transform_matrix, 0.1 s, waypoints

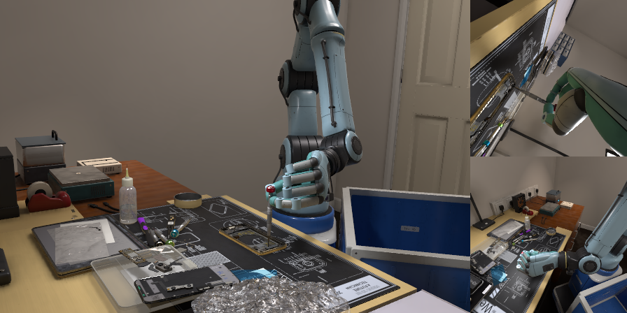R 289 506 105, 87 46 -19, -47 88 -2, 0, tips 21 45 128, 22 65 130, 8 53 75, -12 51 66, -26 49 60. Camera 180 1314 361, 21 -96 -21, -98 -21 2
matrix: -0.157 -0.474 0.867 0.289 -0.111 0.880 0.461 0.506 -0.981 -0.024 -0.191 0.105; gripper: 0.000; thumb: 0.021 0.045 0.128; index: 0.022 0.065 0.130; middle: 0.008 0.053 0.075; ring: -0.012 0.051 0.066; little: -0.026 0.049 0.060

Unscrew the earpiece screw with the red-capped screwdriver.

matrix: -0.139 -0.581 0.802 0.289 -0.131 0.813 0.567 0.507 -0.982 -0.026 -0.189 0.105; gripper: 0.001; thumb: 0.023 0.052 0.124; index: 0.024 0.058 0.125; ring: -0.012 0.051 0.067; little: -0.025 0.049 0.061
